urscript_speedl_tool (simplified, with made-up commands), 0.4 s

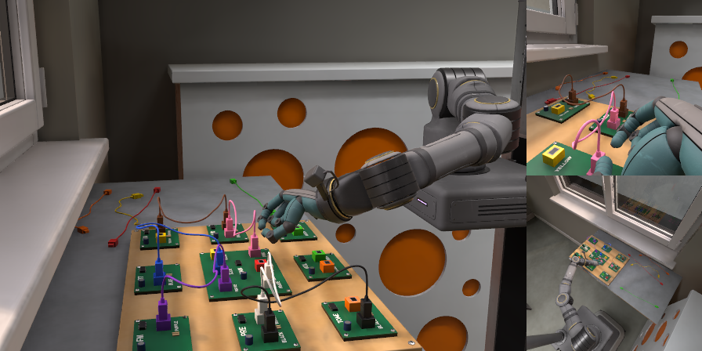R -4 278 837, -72 70 -4, -23 -18 96, 8, tips 18 25 90, 15 54 92, 6 38 53. Base. Camera 1133, 0 22 98, 100 1 0

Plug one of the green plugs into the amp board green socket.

speedl(in_tool([0.006, 0.001, -0.027, 0.00, 0.00, 0.00]), a=5)
rq_move(229)
set_thumb([-0.005, 0.000, 0.002])
set_index([0.000, 0.000, 0.000])
set_middle([0.000, -0.002, 0.013])
set_base([0.000, 0.000, 0.000])
